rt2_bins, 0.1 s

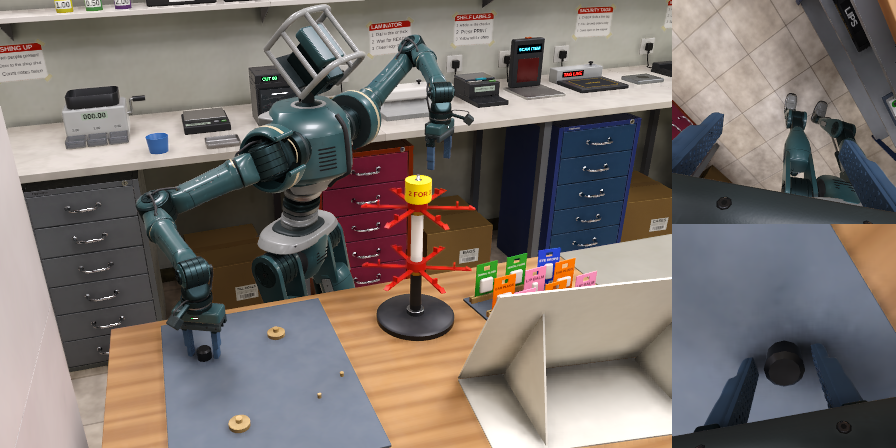R 140 -627 25, -1 0 -100, -93 -37 1, 52. L 328 257 244, 0 0 -100, 0 -100 0, 110. Base. Camera 1074 -1483 907, -49 76 -42, 85 53 -3

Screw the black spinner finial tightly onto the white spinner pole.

0 128 128 128 128 128 126 228 128 128 128 128 128 128 0 128 128 128
